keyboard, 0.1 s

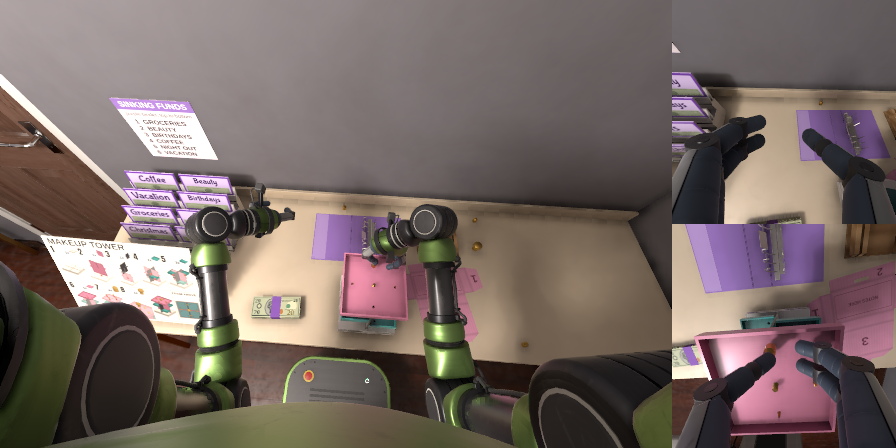R 126 733 308, -2 100 1, 100 2 -6, 21, tips 0 -18 144, 12 20 146, -12 20 147. L -164 670 436, 11 71 70, 99 0 -16, 40, tips 0 29 146, 12 -28 147, -12 -28 147. Base. Camera 971, 0 86 50, 100 0 0

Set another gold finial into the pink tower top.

R> z11 thumb 0 -2 1
